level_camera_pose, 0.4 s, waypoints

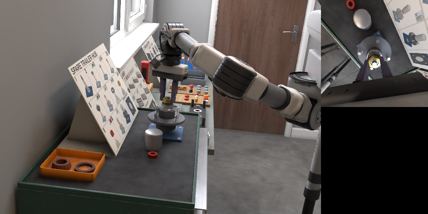R 55 433 1355, 0 100 0, -90 0 44, 29. Base. Camera 567, 2 33 95, 100 -7 0
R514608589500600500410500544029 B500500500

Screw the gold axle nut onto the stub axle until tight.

R514608589500600500490500600000
